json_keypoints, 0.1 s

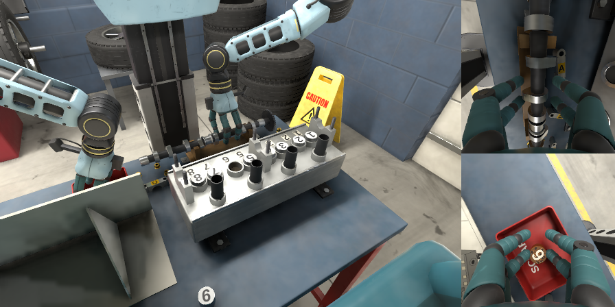R 287 -295 40, -18 -34 -92, -89 46 1, 21, tips 19 -18 131, 19 18 131, -19 20 131, -19 -20 131. L 256 80 47, 21 0 -98, 98 2 21, 42, tips 19 29 131, 19 -29 131, -19 -29 131, -19 29 131. Base. Camera 800 -191 509, -66 35 -66, 47 89 0
{"right": {"points": [309.2, -254.0, 150.7, 305.0, -304.5, 40.1, 269.0, -285.9, 40.4], "thumb": [18.7, -18.4, 131.3], "index": [18.6, 18.3, 131.1], "middle": [-18.6, 20.0, 131.4], "ring": [-18.6, -20.3, 131.4]}, "left": {"points": [230.8, 79.6, 164.5, 286.6, 80.8, 53.9, 226.2, 79.4, 40.7], "thumb": [18.9, 28.9, 130.9], "index": [18.6, -29.1, 130.6], "middle": [-18.6, -29.4, 131.0], "ring": [-18.6, 28.7, 131.1]}, "base": [0.0, 0.0, 0.000]}

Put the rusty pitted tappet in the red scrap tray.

{"right": {"points": [309.3, -253.8, 150.3, 314.2, -309.2, 39.6, 259.9, -281.1, 40.0], "thumb": [18.7, -31.4, 131.2], "index": [18.6, 31.3, 131.1], "middle": [-18.6, 17.0, 128.4], "ring": [-18.6, -17.3, 128.4]}, "left": {"points": [231.2, 79.7, 164.4, 287.1, 80.8, 53.8, 226.5, 79.4, 40.6], "thumb": [18.9, 28.8, 130.9], "index": [18.6, -29.2, 130.5], "middle": [-18.6, -29.5, 130.9], "ring": [-18.6, 28.8, 131.0]}, "base": [-0.1, 0.0, 0.000]}
